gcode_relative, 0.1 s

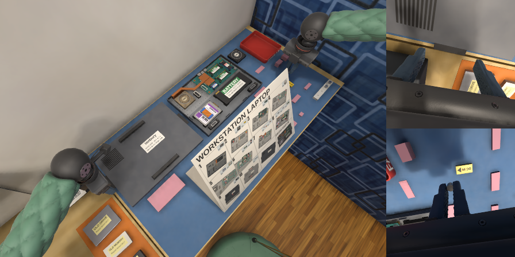R 549 -708 81, 1 0 -100, -100 1 -1, 10. L 729 115 68, 0 0 -100, -100 0 0, 80. Base. Camera 401 -6 793, 31 -29 -90, -71 -70 -2

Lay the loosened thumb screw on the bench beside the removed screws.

T1 G91 G1 X-21.6 Y-9.0 Z0.1 A0.0 B0.0 C0.0 S0.0
